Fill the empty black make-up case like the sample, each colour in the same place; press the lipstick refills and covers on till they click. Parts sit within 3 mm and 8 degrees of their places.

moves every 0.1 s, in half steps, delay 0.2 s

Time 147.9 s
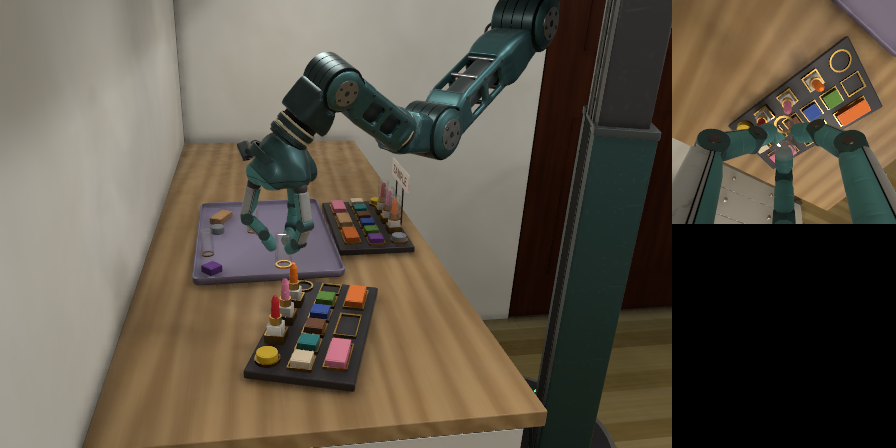C521 R479584454500600500597500525016t500484650i514508651m485508651e538553503

R493528464500468500500
R494520477500480500500
R496510487498488500500
hold
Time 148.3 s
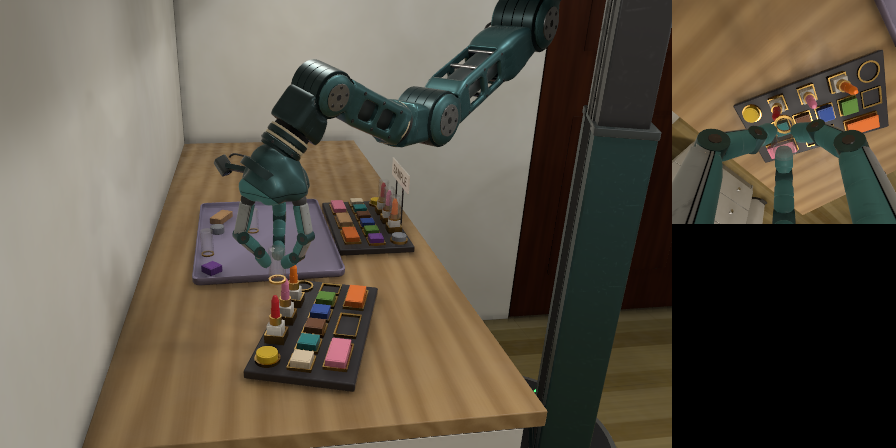C521 R477589444500600501585499553016t500484650i514508651m485508651e536546500

R500502500
hold
hold
R500528498
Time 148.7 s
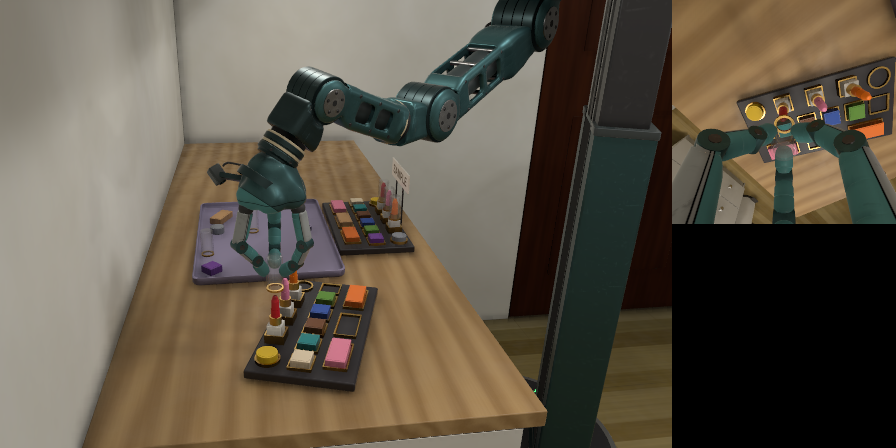C521 R477590443500600500583500556016t500484650i514508651m485508651e536546500

R500552498
R500552500
R498534500
R500522500
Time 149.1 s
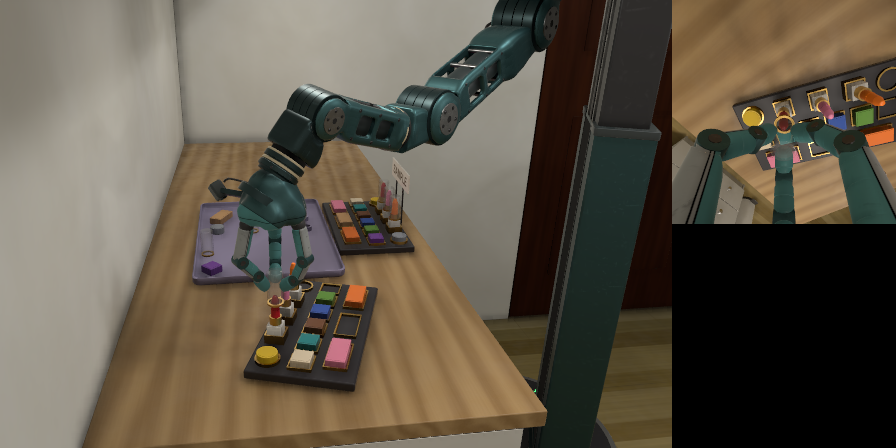C521 R477597443501600500583499555016t500484650i514508651m485508651e536547500

R500514500
R500508500
R500506500
hold
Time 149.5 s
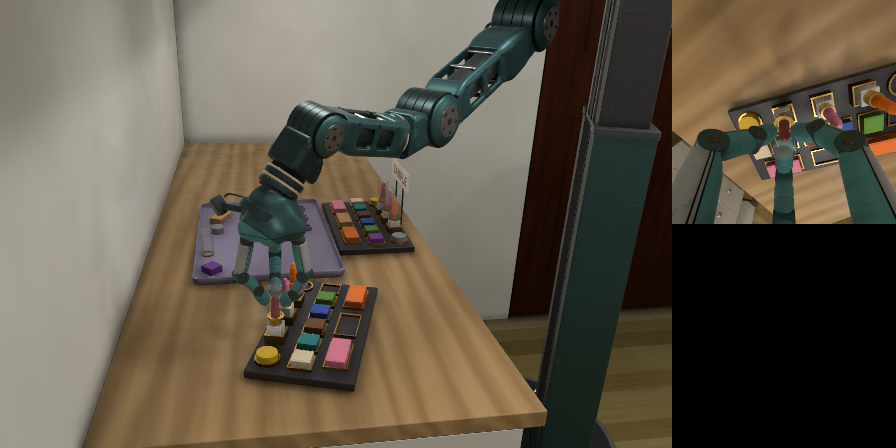C521 R477601443500600500583500555016t500484650i514508651m485508651e536548501

hold
hold
R500506502
R500514502
R500520500
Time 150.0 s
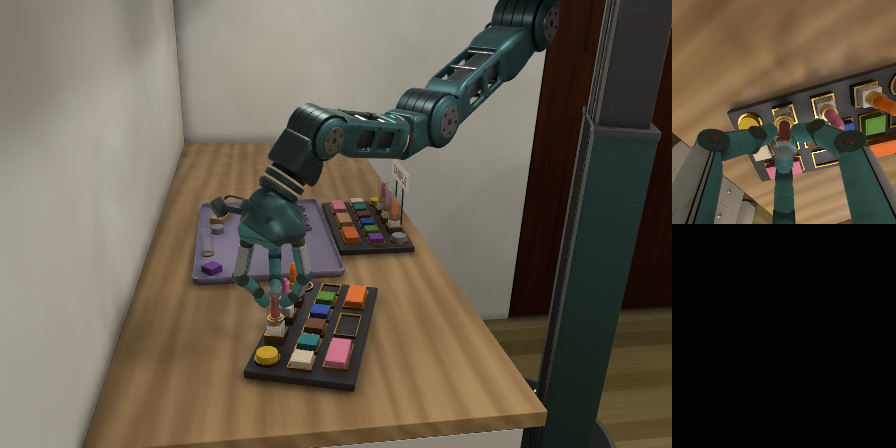C521 R477602442500600500583500555016t500484650i514508651m485508651e536548501

R500520500
R502526500
R500534500
R500540500502500498500
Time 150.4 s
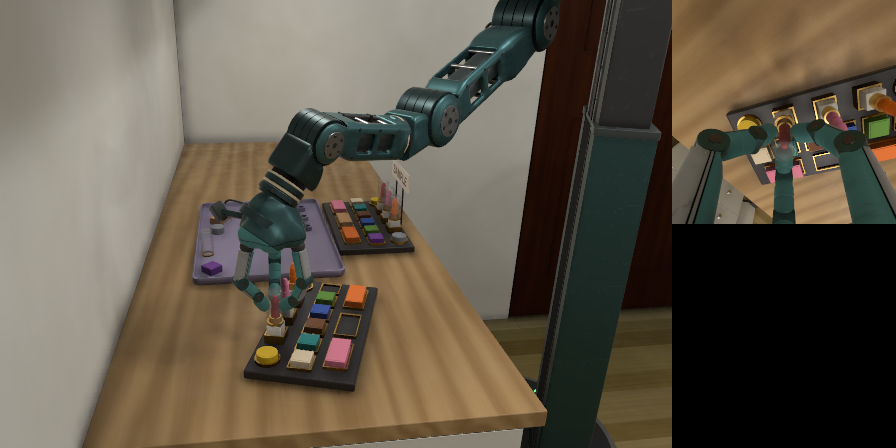C521 R477603443499600499583501556016t500484650i514508650m485508650e536548501

R502546502
R502546502
hold
hold
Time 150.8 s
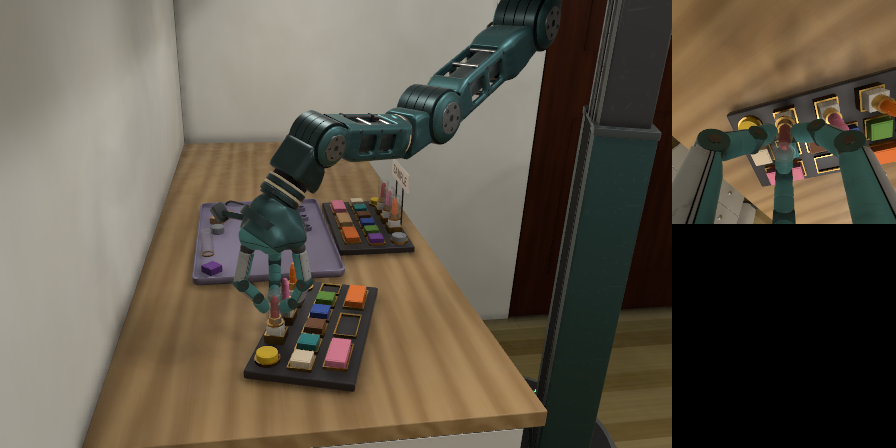C521 R477604442498600499583502556016t500484650i514508650m486508650e536548500

R502522502t500516492i479488488m520488488
R502502502t500499500i499500500m501500500
R500500502i501500500m500500501
R502502502t500499500m499500500
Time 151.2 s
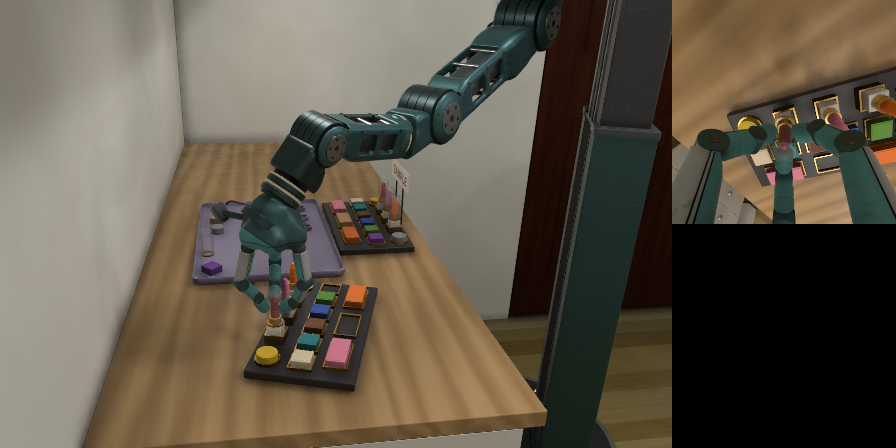C521 R477604443499600499583501555017t500483651i515508651m485509651e536549501

Rt500499500i500500499
Rt500498500i501501500m499501499
Rt500494500i505503500m495503500
Rt500492501i507504501m493504501
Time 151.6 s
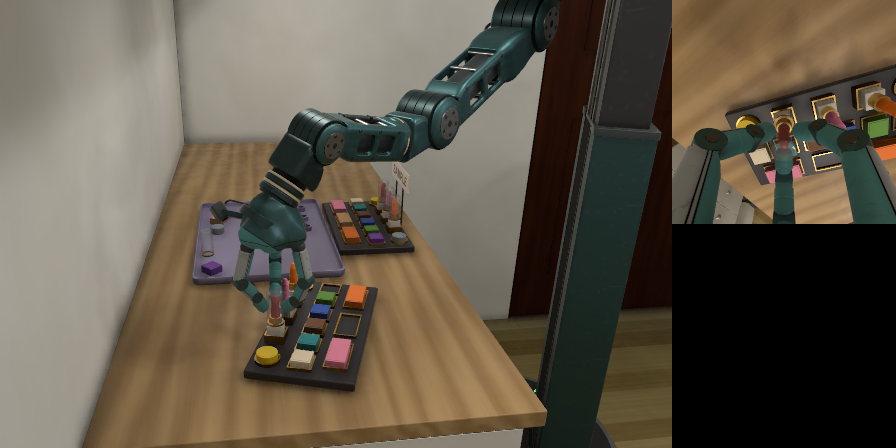C521 R477603443500600500583500555022t500481651i517510651m483510651e537549501

Rt500495501i505503501m495503501
R500496500t500498501m498501501
R500482500
R500464500t500498501i502501501m498501501
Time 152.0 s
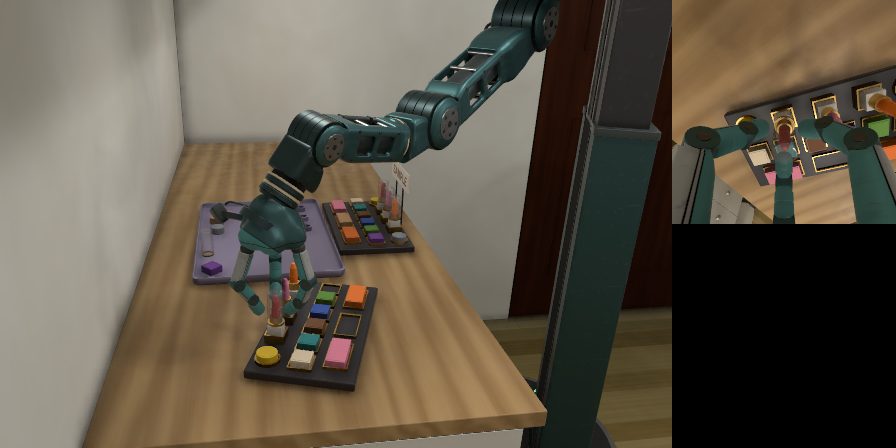C521 R477604443500600500583500555035t500474652i522513651m478513652e537549501

R498440502
R494428511500502500500
R475444546500510500500
R454474583500518500500
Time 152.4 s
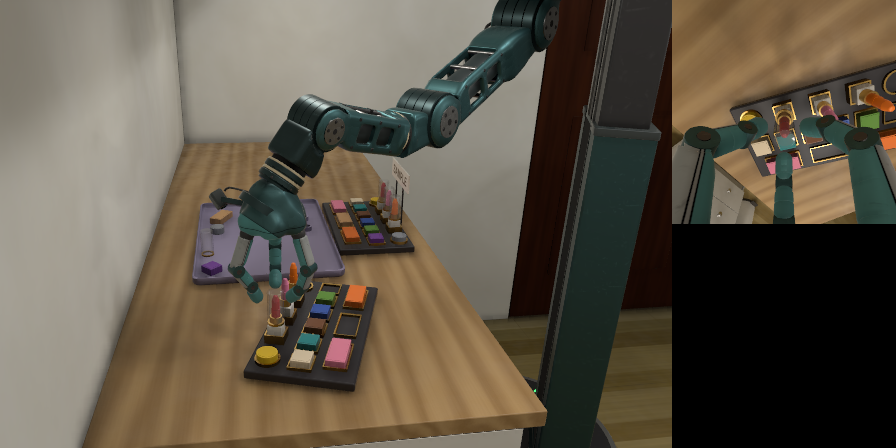C521 R477594443500600500583500555039t500472653i524514652m476514653e536547501

R442506601500522498500
R441528605500524498500
R444538603502524500500
R444538601502524500500
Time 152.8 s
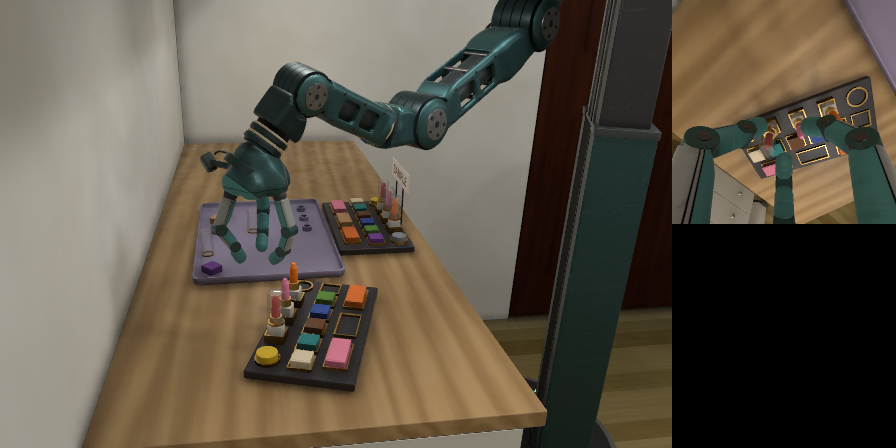C521 R467591460500600500590500544040t500472653i524514653m476514653e531553510

R442538601500524500500
R442540603500524500500
R445540599500522500500
R448538592502522500500
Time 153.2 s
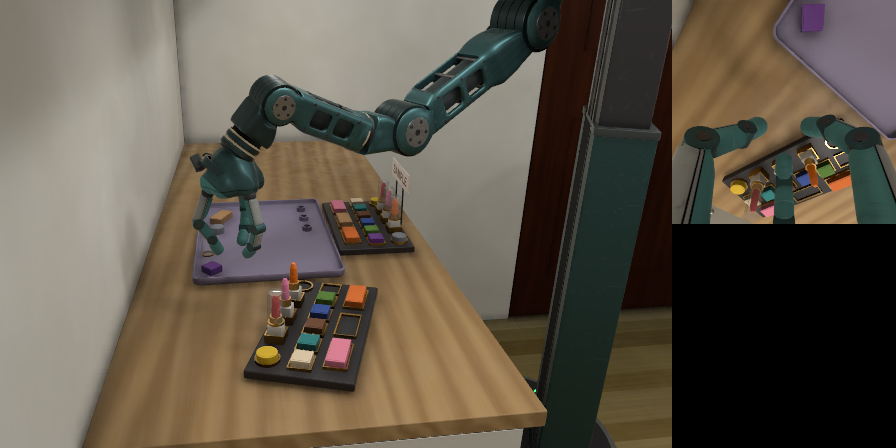C521 R457598479500600500596500529040t500472653i524514653m476514653e527557519

R460538574502518500500
R472534554500512502500
R484528530500508502500
R493520513
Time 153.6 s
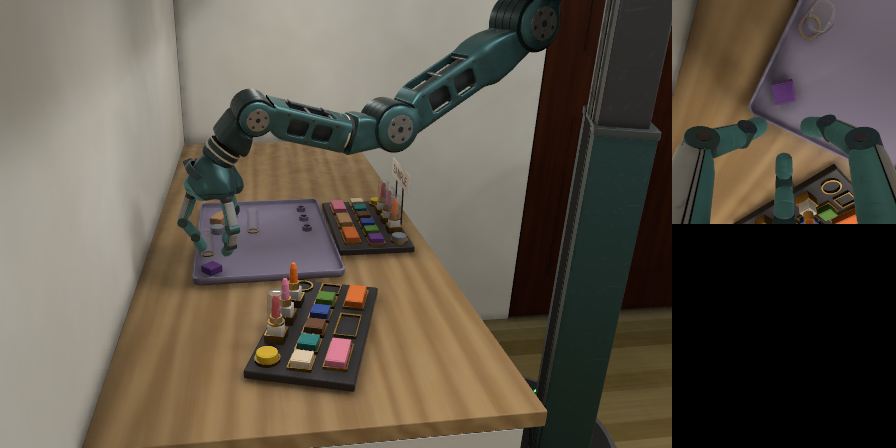C521 R446606499501600500599499514040t500472653i524514653m476514653e523557528

R498510502
hold
hold
hold
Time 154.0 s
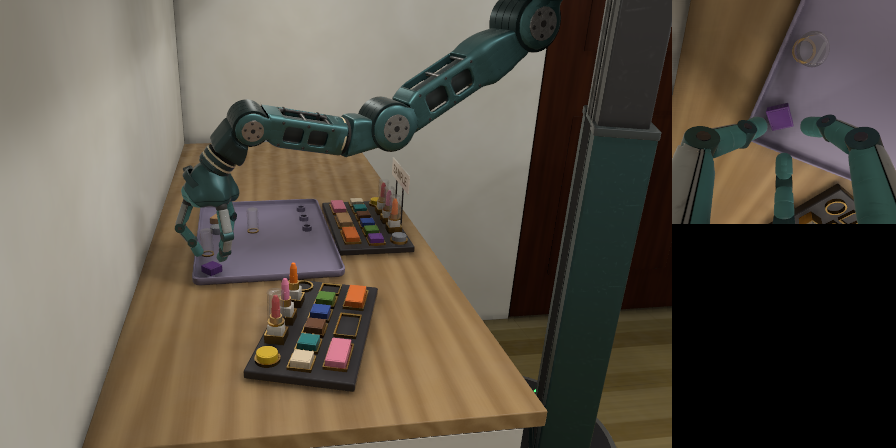C521 R444611503500600500599500510040t500472653i524514653m476514653e522558530

R500512500
R500524498
R502528498
R502524498
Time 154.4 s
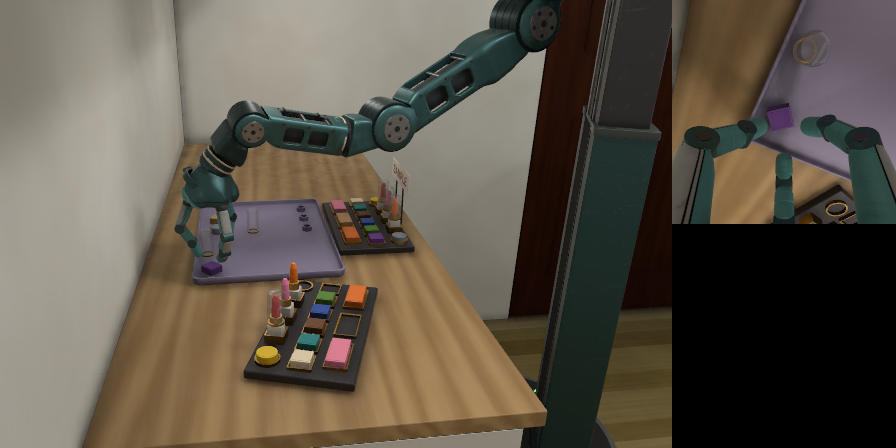C521 R444612503500600500599500511040t500472653i524514653m476514653e522558530

R502516500
R500506500
R504502503
R509502504
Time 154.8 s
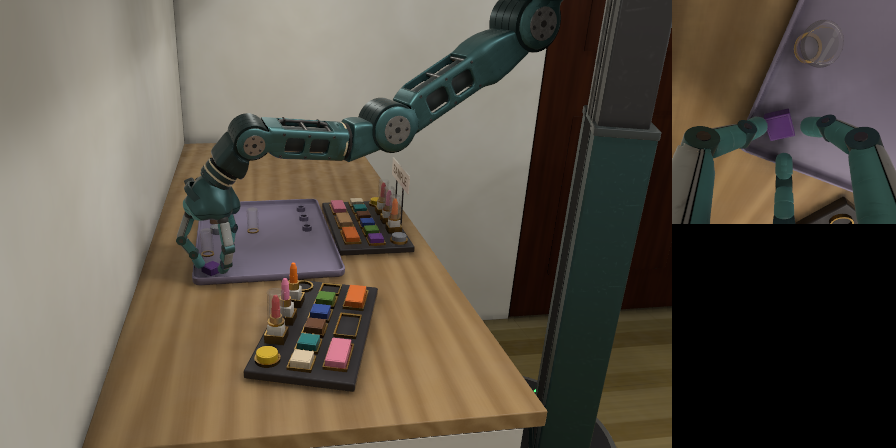C521 R444617502500600500599500511040t500472653i524514653m476514653e522558530

R515502505
R517500505
R521500508
R519500508
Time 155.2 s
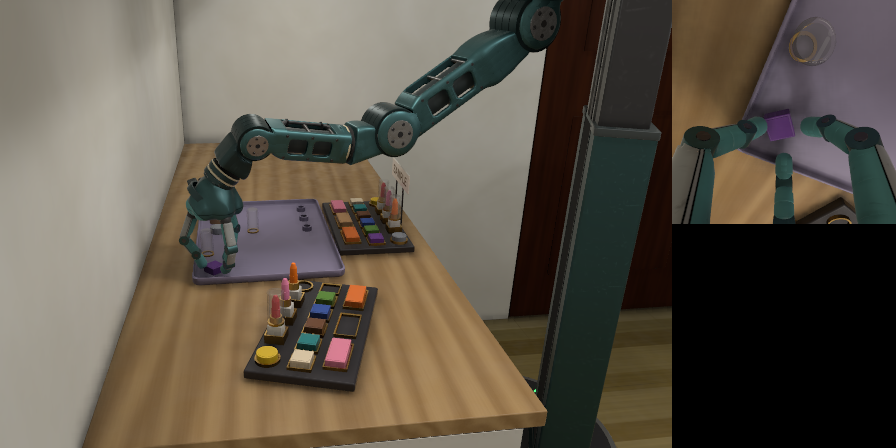C521 R446617503500600500599500511040t500472653i524514653m476514653e525563531

R511502504t500500499
hold
R500500500
hold
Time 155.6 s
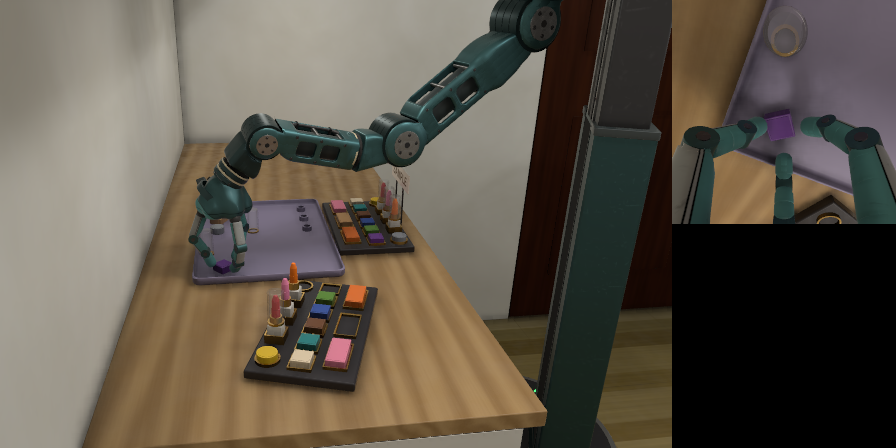C521 R449617504500600500599500511040t500472652i524514653m476514653e527566532

hold
R500496502500506500500
R498494502500516500500t500499501i501501500
R496490499500528500500
R496488499500538500500
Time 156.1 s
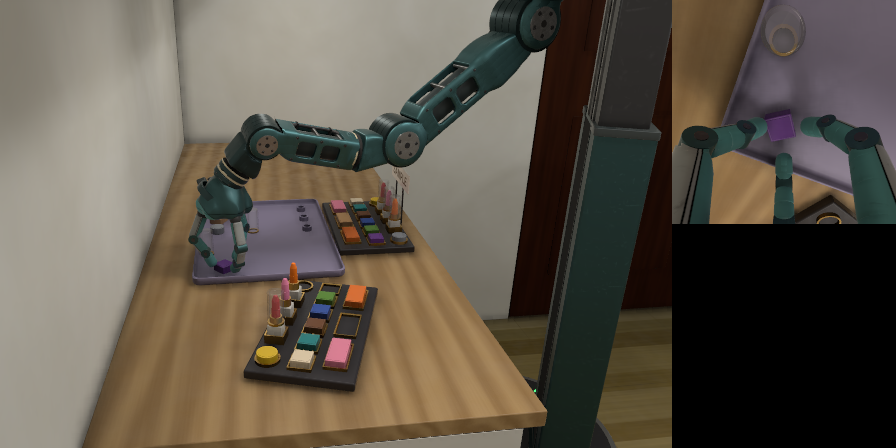C521 R449617505500600500600500509040t500472652i524514653m476514653e527566532

R494484501500544500500
R493482503500548500500
R496484501500544500500
R496488501500534500500
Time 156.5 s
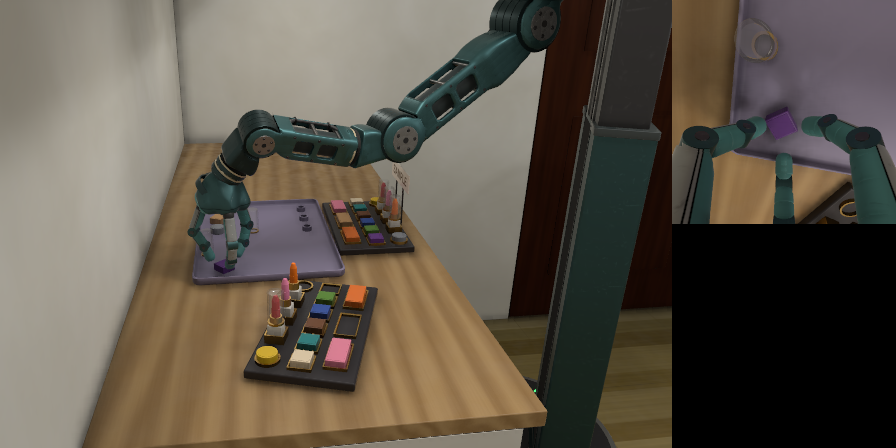C521 R448614505500600500598500479041t500471653i525515653m476514653e525560528

R496492501502522500500
R500496500502512500500
hold
hold
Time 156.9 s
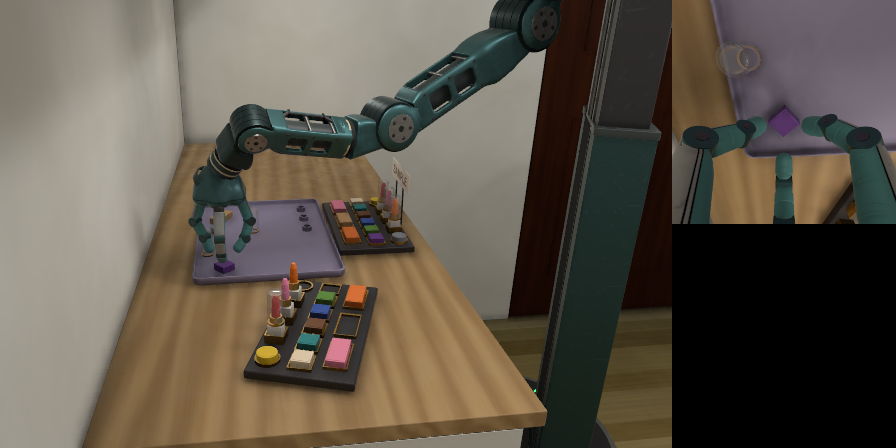C521 R447612505500600500591500458041t500471653i525515653m476514653e523556526

R500500502
hold
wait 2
R500512500500502500500
R500526502
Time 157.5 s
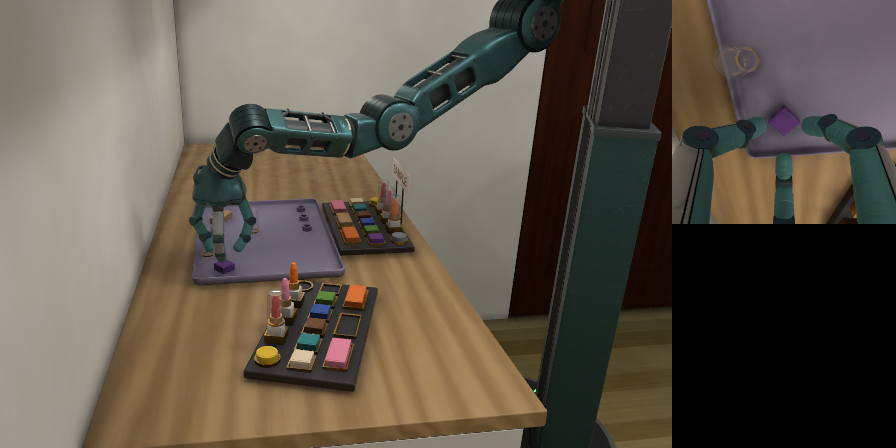C521 R447611505500600500590500457041t500471653i525515653m476514653e523556526

R500532502498502500500
R500530500t500503500i497498500m503498500
R500522500t500506500i495497500m505497500
R500512500
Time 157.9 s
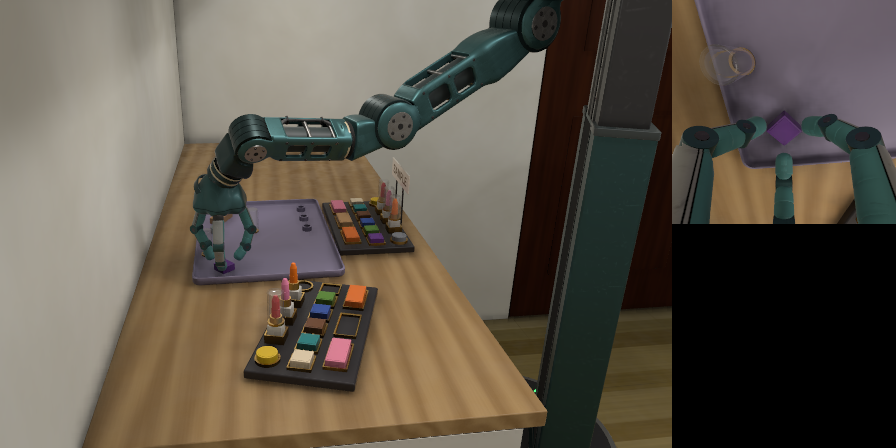C521 R447617505500600500590500455040t500472653i525514653m476514653e522556526

R500504500t500506500i495497500m505497500
R500502500t500501500i499499500m501499500
Rt500505498i494497497m506496497
Rt500509496i489494494m512493494
Rt500512495i486492493m515492493
